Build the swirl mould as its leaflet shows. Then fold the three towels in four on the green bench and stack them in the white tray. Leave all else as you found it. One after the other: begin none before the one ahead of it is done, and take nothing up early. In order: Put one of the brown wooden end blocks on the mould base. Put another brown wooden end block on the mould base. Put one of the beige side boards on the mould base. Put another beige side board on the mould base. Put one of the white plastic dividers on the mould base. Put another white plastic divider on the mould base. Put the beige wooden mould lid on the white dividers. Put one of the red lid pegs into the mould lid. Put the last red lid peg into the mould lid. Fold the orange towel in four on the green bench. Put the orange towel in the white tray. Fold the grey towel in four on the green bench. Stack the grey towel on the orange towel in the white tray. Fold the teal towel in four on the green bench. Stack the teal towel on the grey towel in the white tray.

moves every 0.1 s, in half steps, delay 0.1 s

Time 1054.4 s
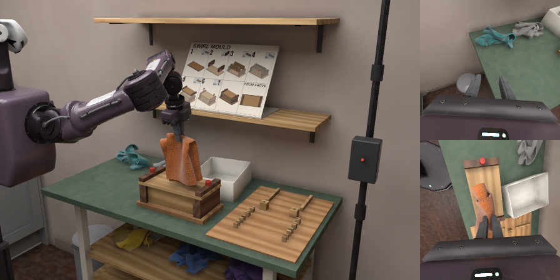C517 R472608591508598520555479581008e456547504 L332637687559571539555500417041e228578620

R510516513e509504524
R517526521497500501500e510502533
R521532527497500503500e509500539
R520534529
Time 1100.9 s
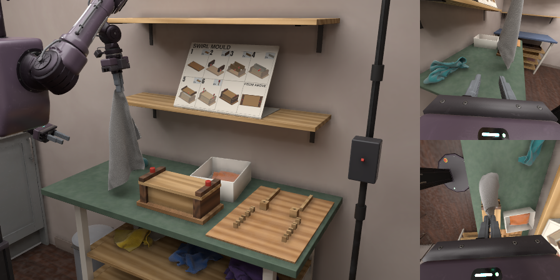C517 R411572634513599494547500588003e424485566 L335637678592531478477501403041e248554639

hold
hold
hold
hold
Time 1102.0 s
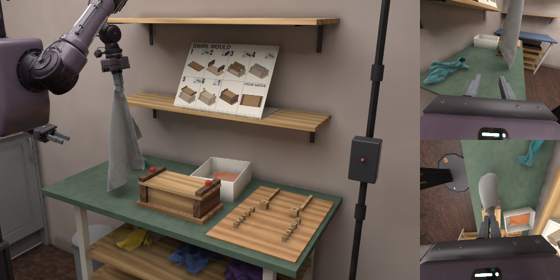C517 R411572634513599494547500588003e424485566 L335637678592531478477501403041e248554639

hold
hold
hold
hold
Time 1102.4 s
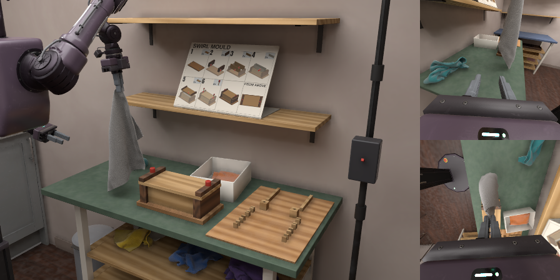C517 R411572634513599494547500588003e424485566 L335637678592531478477501403041e248554639

hold
hold
hold
hold
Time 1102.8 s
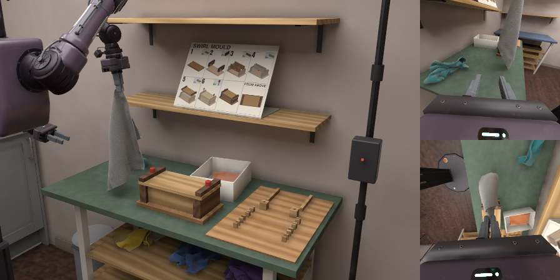C517 R411572634513599494547500588003e424485566 L335637678592531478477501403041e248554639

hold
hold
hold
hold
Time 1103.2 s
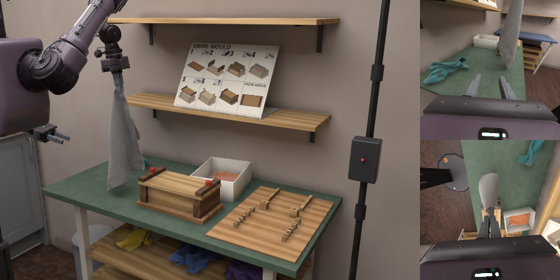C517 R411572634513599494547500588003e424485566 L335637678592531478477501403041e248554639

hold
hold
L502498496
R502498496500508500500 L505498493
R499498497500518500500 L507498490
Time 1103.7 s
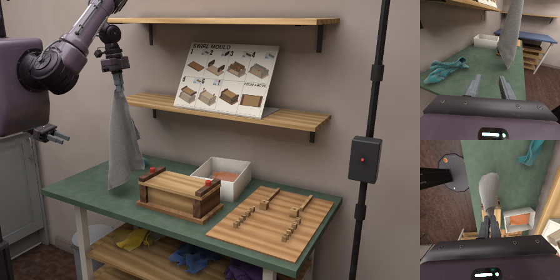C517 R411572634513599494547500588003e424485566 L335637678592531478477501403041e248554639

R498500499500526500500e485502513 L510500487
R498500499500530500500e482498512 L514502484
R498498499500534500500 L514500482
R498496499500536500500 L512500481
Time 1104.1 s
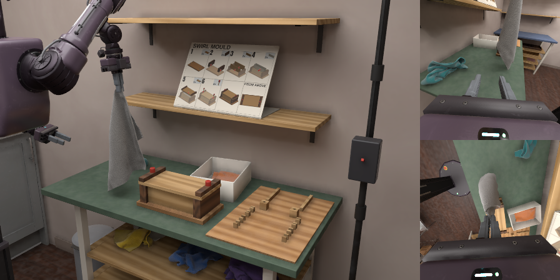C517 R411573634512599492560500580003e422485568 L337637676592531478477501403041e248554639

R499498497499534502500e489504510 L514500482
R499500497499534502500 L514502482
R498498499500536500500e491502511 L512502481
R496498498501536498500 L512502481498502499500
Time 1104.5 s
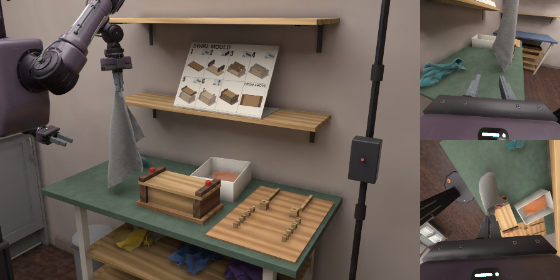C517 R410572635508599488581500558003e421486569 L340638672592531478477501403041e248554639

R498498499501534498500e493504510 L514500482
R498498499502534501500e490502507 L514500482
R498498499502534501500 L514502482
R499498497500534500500 L514502482
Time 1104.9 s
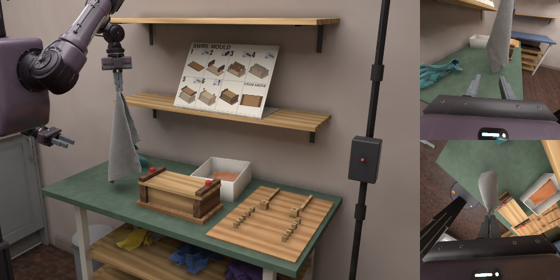C517 R409572636505599487594500534003e420485570 L343639669592531477476500403041e249554639

R499498497500536500500 L514500482
R498498499500536500500e498506510 L514500484
R498500499500534500500e493500506 L514502482
R496498498500534500500 L514502482
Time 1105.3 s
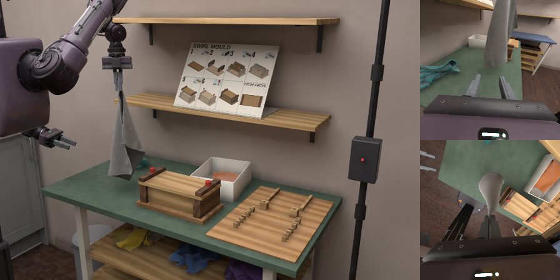C517 R409572636501599486600500507003e421487571 L346639666592531477476500403041e249554640

R496498498500534500500 L512500481
R498498499502534501500 L512500481
R498498499502534501500e502506505 L514502484
R498498499500536500500 L514502482
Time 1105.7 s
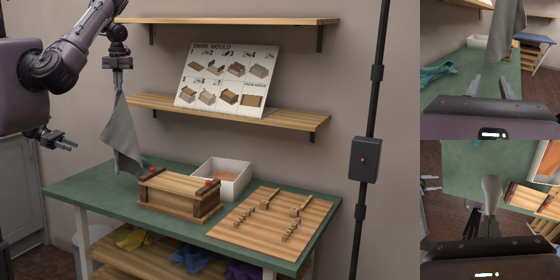C517 R408572637498599486598500481003e423488571 L349640663592531477476500403041e250555640

R498498499500536500500e500504504 L514502482
R498498499500534500500 L514502484
R499498497500534500500 L514500484
R498500499500534500500e507508503 L514500482500500500503
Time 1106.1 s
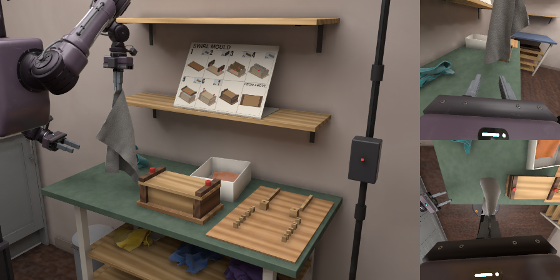C517 R407572638494599487589500455003e424488570 L352641660592531477476500403041e251556640

R498500499500534500500 L514502482
R499498497500534500500 L514502482
R498498499500536500500e506506501 L514500484
R496498498500536500500e501500498 L514500484
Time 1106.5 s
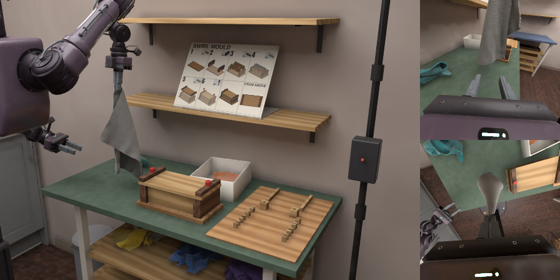C517 R407572638491599489575500433003e427490570 L355642656592531477476500403041e252557641

R496498498500534500500 L512502481500502500500
R498498499502534501500 L512502481
R500498500502534501500 L514502484
R499498497500534500500 L514502482
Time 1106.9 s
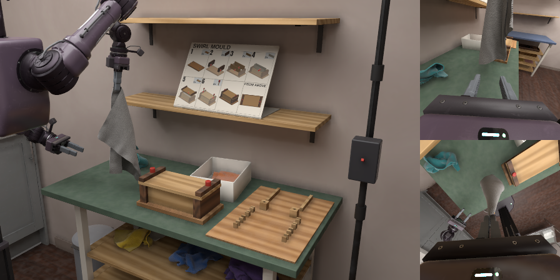C517 R406572639488599492554500416003e429491569 L358642653592531477475500403044e253557641

R498500499500534500500e500502500 L514500482
R498498499500536500500 L514500484
R496496498500536500500e503502499 L512502483
R496498498500534500500 L512502481
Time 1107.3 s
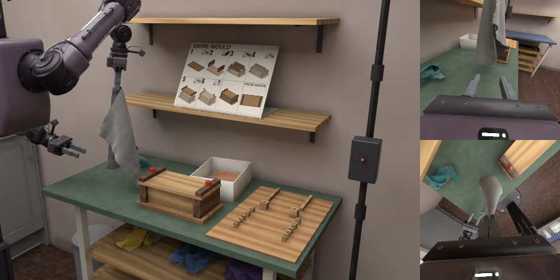C517 R406572640487599496529500404003e432492567 L361643650592531477476500403044e254558642

R498500499500534500500 L514502482
R498500499500534500500 L515500485
R500498500500534500500 L515500485
R498498499500534500500 L514502482
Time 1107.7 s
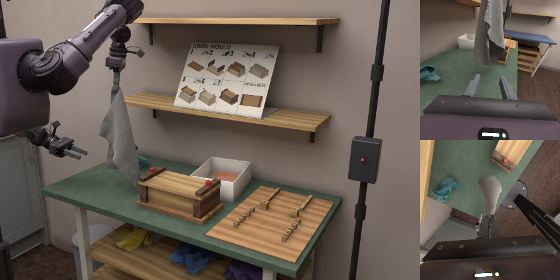C517 R405572640486599499503500400003e434493567 L364644647592531477475500403044e256560642

R498498499500536500500e503500499 L512502481
R498498499500534500500e497492497 L512502481
R496498498500530500500 L512502483
R499498497500526500500 L510502487
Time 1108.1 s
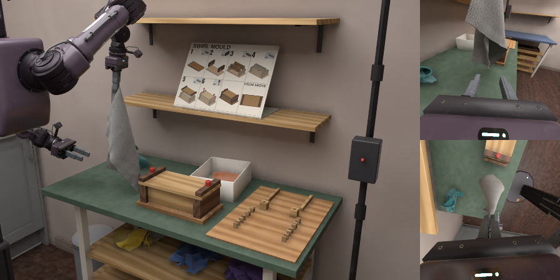C517 R404571641486599502479500402003e435493566 L367644644592531477475500403044e257561643

R501498498502520501500 L508500491
R501500498500514500500 L506500492
R499500497500508500500
hold
